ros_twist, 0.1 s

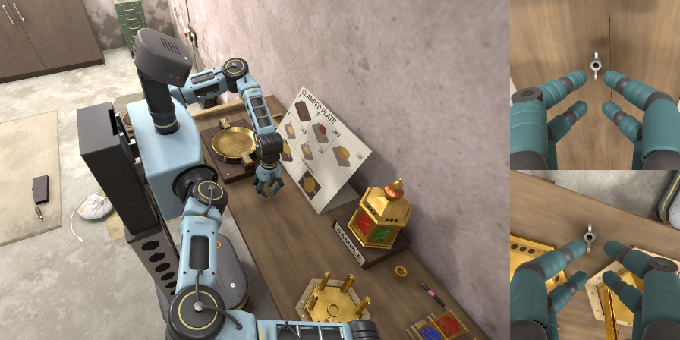R 236 -633 78, 0 0 -100, -32 95 0, 17, tips 19 -17 131, 19 16 131, -19 16 131, -19 -16 131. L 326 -87 78, 0 1 -100, 100 -10 0, 15, tips 19 16 131, 19 -16 131, -19 -16 131, -19 16 131. Base. Camera 10 -657 896, 28 61 -74, 91 -42 0

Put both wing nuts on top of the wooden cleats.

right_twist: {linear: {x: -0.016, y: -0.042, z: -0.129}, angular: {x: 0.01, y: 0.01, z: -0.35}}
right_gripper: {position: 0.017}
right_thumb: {thumb_x: 0.000, thumb_y: 0.000, thumb_z: 0.000}
right_index: {index_x: 0.000, index_y: 0.000, index_z: 0.000}
right_middle: {middle_x: 0.000, middle_y: 0.000, middle_z: 0.000}
right_ring: {ring_x: 0.000, ring_y: 0.000, ring_z: 0.000}
left_twist: {linear: {x: 0.016, y: 0.047, z: -0.135}, angular: {x: 0.00, y: 0.00, z: 0.00}}
left_gripper: {position: 0.015}
left_thumb: {thumb_x: 0.000, thumb_y: 0.000, thumb_z: 0.000}
left_index: {index_x: 0.000, index_y: 0.000, index_z: 0.000}
left_middle: {middle_x: 0.000, middle_y: 0.000, middle_z: 0.000}
left_ring: {ring_x: 0.000, ring_y: 0.000, ring_z: 0.000}
cmd_vel: {linear: {x: 0.000, y: 0.000}, angular: {z: 0.00}}
